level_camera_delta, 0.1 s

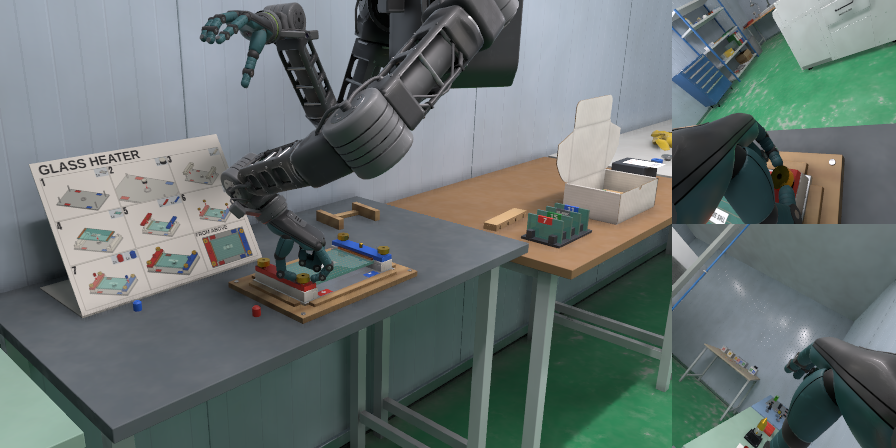R -189 97 1245, -32 70 -64, -30 -71 -63, 96, tips 15 -12 123, 21 106 124, 4 106 125, -13 107 122. L -62 496 1156, 0 100 -1, -99 0 13, 14, tips 17 -27 107, 17 -67 108, 7 -45 63, -10 -43 56. Base. Camera 546, 0 31 95, 100 0 0

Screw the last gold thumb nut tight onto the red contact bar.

R500500500 L499500501500439500500t500500500i500500500m500501501r500500500 B500500500
